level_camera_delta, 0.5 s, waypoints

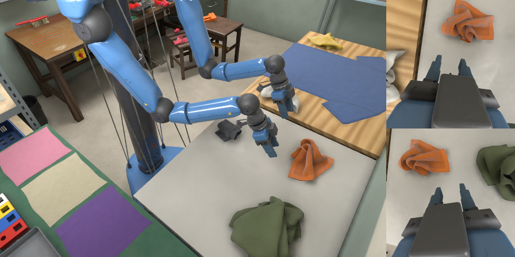R 278 743 598, 50 85 -18, -34 0 -94, 44. L 382 742 798, 36 89 -28, -62 0 -79, 44. Base. Camera 1047, -2 72 69, 100 3 0

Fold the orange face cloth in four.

R508563500 L501560501 B500500500
